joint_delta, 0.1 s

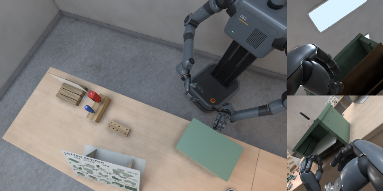R joints 8 34 -38 110 91 -29 33, 454 58 78, -31 94 -12, 94 28 -17, 36, tips 17 21 124, 26 73 125, 6 73 124, -15 73 121. L joints 12 45 -62 72 -100 -93 138, 522 266 64, 95 30 3, -2 17 -99, 14, tips 17 -32 124, 25 -62 124, 6 -62 124, -14 -63 121. Torso joints 622. Base. Camera 886 170 1094, -14 -32 -94, -78 61 -9

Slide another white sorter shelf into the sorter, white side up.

L501500500500500500500498t500497500i500502500m500502500r500502500 B500500500
